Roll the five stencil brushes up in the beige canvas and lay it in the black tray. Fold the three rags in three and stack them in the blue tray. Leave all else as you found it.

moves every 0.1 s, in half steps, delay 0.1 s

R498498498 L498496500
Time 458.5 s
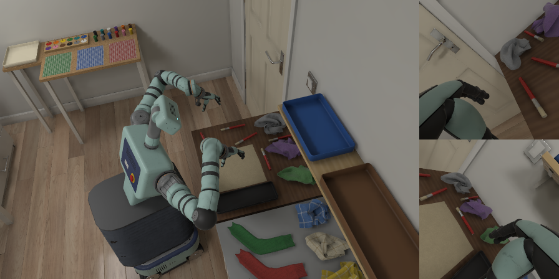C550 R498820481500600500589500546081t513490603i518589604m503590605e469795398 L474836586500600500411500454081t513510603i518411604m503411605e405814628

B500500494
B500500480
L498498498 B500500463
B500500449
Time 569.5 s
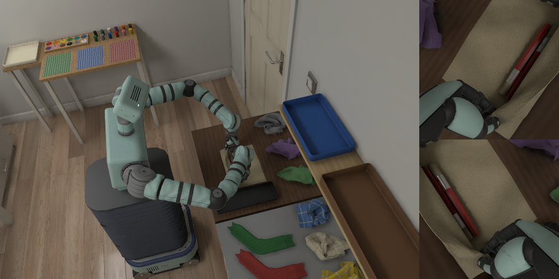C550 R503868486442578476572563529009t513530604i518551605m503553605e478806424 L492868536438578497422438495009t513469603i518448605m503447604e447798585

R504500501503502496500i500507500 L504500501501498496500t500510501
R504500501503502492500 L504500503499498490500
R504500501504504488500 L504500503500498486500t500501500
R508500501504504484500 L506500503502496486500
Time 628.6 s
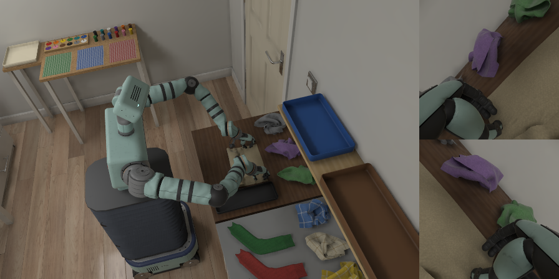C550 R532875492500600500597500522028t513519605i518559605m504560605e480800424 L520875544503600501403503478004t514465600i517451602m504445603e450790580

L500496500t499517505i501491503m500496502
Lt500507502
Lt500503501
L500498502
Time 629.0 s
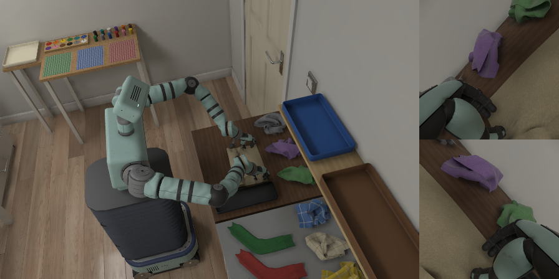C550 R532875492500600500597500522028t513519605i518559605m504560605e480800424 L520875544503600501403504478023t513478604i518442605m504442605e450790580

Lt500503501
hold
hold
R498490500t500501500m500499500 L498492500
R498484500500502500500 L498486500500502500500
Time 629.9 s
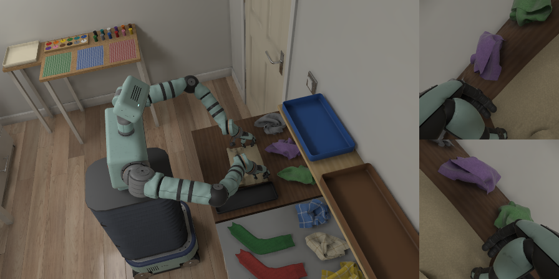C550 R532872492500600500598500521028t513519605i518560605m504559605e480798424 L521872544503600501402503479026t512481605i518442605m504442605e450788580

L502496500
R500496498498502500500 L504498501498502500500
L504498499
R500496498500502500500 L504496499500502500500
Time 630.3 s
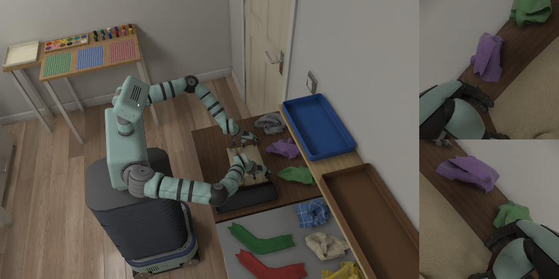C550 R532872492500600500598500519046t513510605i518568605m504569605e480798424 L522872544503600501402503480046t512490605i518432605m503431605e450788580

R500496498 L504496501
R500498498500502500500 L504496501500502502500
R500498498 L502498500500502502500
R498496498500502500500 L500498500500502500500
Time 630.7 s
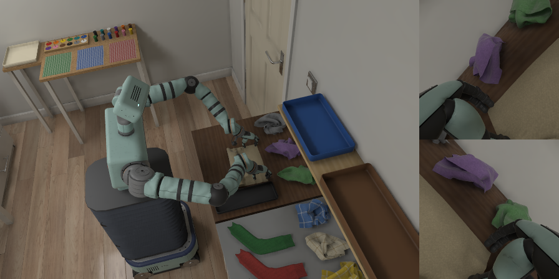C550 R533872491500600500598500518047t513510605i518569605m504569605e480798425 L523872544502600500402502481047t512491605i518431605m503431605e450788579

R498498500 L500498502500502500500
R498502500 L498500502
R498504500500500498500 L496504499
R498508500 L498508500
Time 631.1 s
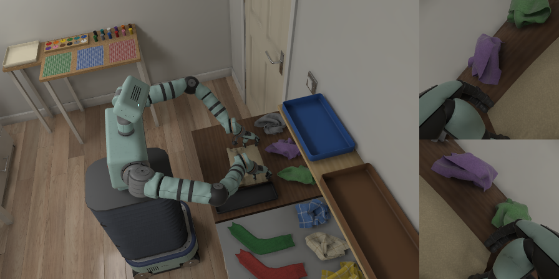C550 R533873491500600500599500517047t513510605i518569605m504569605e480799425 L524873544502600500401502483047t512491605i518431605m503431605e450789579

R496510499 L498510500
R496510499 L496510499
L496506499
R498502500
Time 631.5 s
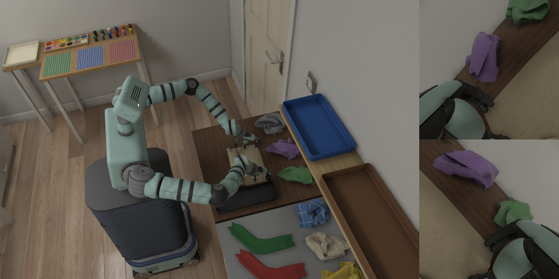C550 R533875491501600500599499517047t513509605i518568605m504569605e480800425 L524875544502600500402502483047t512491605i518431605m503431605e450791579

hold
Lt501501499
Rt500502500i500499500m500498500 Lt501499500i500501500m500502500
R498502500t500509499i500495500 Lt501493500i500505500
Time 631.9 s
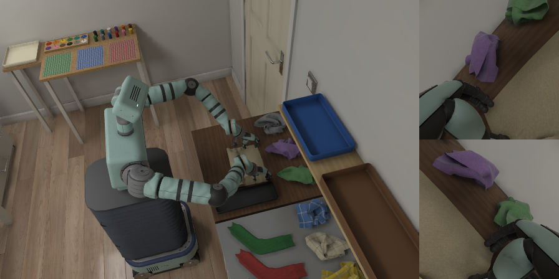C550 R533875491501600500599499517047t513509605i518568605m504569605e480800425 L524875544501600500402501483046t512490604i518432605m503431605e450791578

R496502499t501517498i500490499m500495499 Lt501485498i499510499m500505499
Rt502522496i500486498m500493499 L498502500t502480497i499512498m500506499
Rt501514497i500490498m500494499 Lt501485497m500506499
Rt500505499i500495499m500495500 L498500500t501494499i500504500m500505500
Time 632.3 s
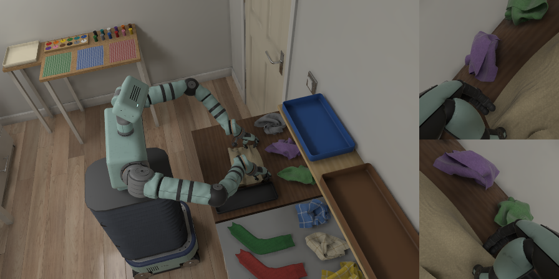C550 R533875491501600500599499517022t514526602i518558604m504563604e480801425 L523875544501600500402501483025t513476603i517442604m504436604e450791579

R496500499t499498501i500499500 Lt500501501i500500501
Rt499495502i500501501 L494498499t500503502
Rt499495502m500499501 Lt499503502m500501501
R496500499 Lm500502501
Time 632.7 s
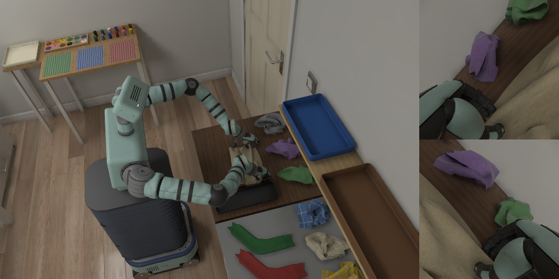C550 R533875491501600500599499517020t513526603i518556604m504560604e480800425 L523875544502600500402502483020t513474603i517443605m504440605e450791579

Rt500497501i500501501 Li501500500
Rt500495501i500503501m500501501 Lt499505500i501498500m500499500
R496502499t500491501i500506501m500504501 L496502499t499509501i500494501m500496500
Rt500489501i500508501m500506501 Lt500512501i500492501m500494500
R496502499t500490500i500508500m500506500 Lt500511501m500494500
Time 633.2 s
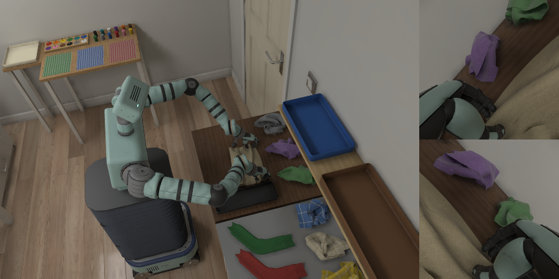C550 R533875491501600500599499517026t513521604i518559605m504561605e480800425 L523875544502600500402502483025t513477604i518440605m504439605e450791579

Rt500492500i500507500m500505500 Lt500511501i500495500m500496500
Rt500494500i500506500 Lt500509500
Rt500495500m500503500 Lt500509500
Rm500502501 Li500501500
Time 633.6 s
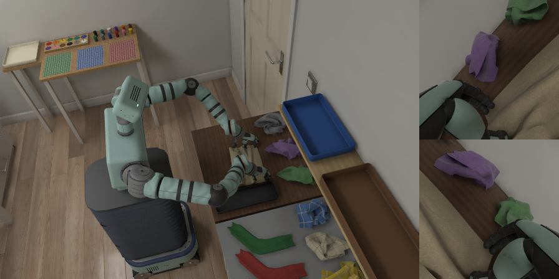C550 R532875491501600500599499517038t513514604i518565605m504565605e480800425 L523875544501600500402502483039t513486604i518434605m504434605e450791579

Rt500495501 L496502499i500501500
R496502497t500500501i500500501m500499501 Lt500500501i500503500m500502500
Rt500506500i500496500m500499500 L494502499t501487499i500508499m500504499
Rt501519496i500486498m500494499 Lt502472494i500516496m500508498
